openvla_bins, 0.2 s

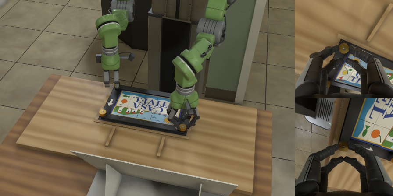R -138 -59 1495, -1 75 66, 7 66 -75, 20, tips 19 -18 146, 18 18 146, -18 7 143, -18 -8 143. L 121 85 1335, -1 75 67, -99 9 -11, 20, tips 19 18 147, 18 -18 147, -18 -10 145, -18 12 145. Base. Camera 1004, 1 -75 -66

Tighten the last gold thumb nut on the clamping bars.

130 125 132 127 192 185 10 128 129 127 128 128 128 128 128 128 128 128 128 135 129 127 128 194 186 11 127 129 128 128 126 128 128 127 127 128 128 128 128 128 128
